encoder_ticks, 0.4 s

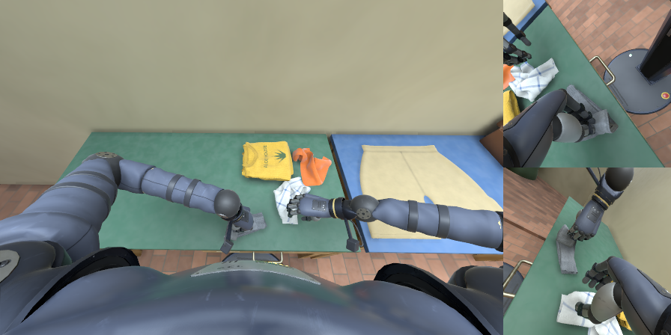R joints 53 71 -104 124 83 -13 -41, 300 -156 912, 5 20 -98, 22 95 21, 35, tips 15 22 125, 21 71 125, 4 71 125, -13 73 122, -28 74 109. L joints 57 31 -107 124 45 -72 15, 252 76 884, -3 47 -88, -5 88 47, 0, tips 14 -39 126, 21 -53 126, 4 -52 127, -13 -47 122, -28 -49 109. Torso joints 832. Base. Head 3 58. Camera 119 4 1529, 53 3 -85, 5 -100 0
2647,2856,862,3458,2990,1902,1577,35,15,22,125,21,71,125,4,71,125,-13,73,122,-28,74,109,2699,2398,831,3460,2558,1227,2221,0,14,-39,126,21,-53,126,4,-52,127,-13,-47,122,-28,-49,109,832,0,0,2048,2082,2709

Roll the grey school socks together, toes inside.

2647,2856,862,3458,2990,1902,1577,35,15,21,125,21,72,125,4,71,125,-13,73,122,-28,74,109,2689,2289,852,3368,2609,1116,2309,0,17,-62,117,20,-41,121,5,-44,123,-13,-47,122,-28,-50,109,832,0,0,2048,2080,2709
